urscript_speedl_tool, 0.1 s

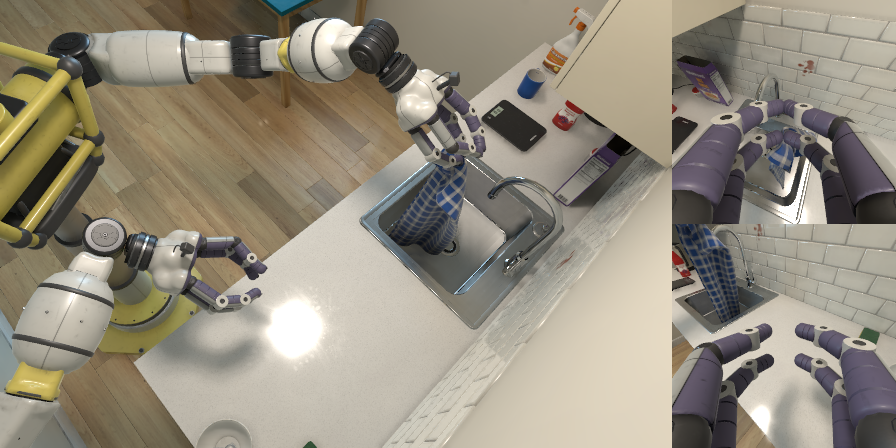R -127 1007 361, 90 42 -11, -12 0 -99, 37, tips 29 -31 234, 29 31 234, -29 31 234, -29 -31 234. L 388 805 643, 76 54 -38, -45 0 -89, 0, tips 29 8 234, 29 -10 235, -29 -13 233, -29 11 232. Camera 2160, 7 88 47, 100 -8 0

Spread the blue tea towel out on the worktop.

speedl(in_tool([0.000, -0.001, 0.000, 0.00, 0.00, 0.00]), a=5) # right
rq_move(209) # right
set_thumb([0.000, 0.000, 0.000]) # right
set_index([0.000, 0.000, 0.000]) # right
set_middle([0.000, 0.000, 0.000]) # right
set_ring([0.000, 0.000, 0.000]) # right
speedl(in_tool([0.143, 0.016, -0.133, 0.01, 0.22, 0.01]), a=5) # left
rq_move(255) # left
set_thumb([0.000, 0.000, 0.000]) # left
set_index([0.000, 0.000, 0.000]) # left
set_middle([0.000, 0.000, 0.000]) # left
set_ring([0.000, 0.000, 0.000]) # left
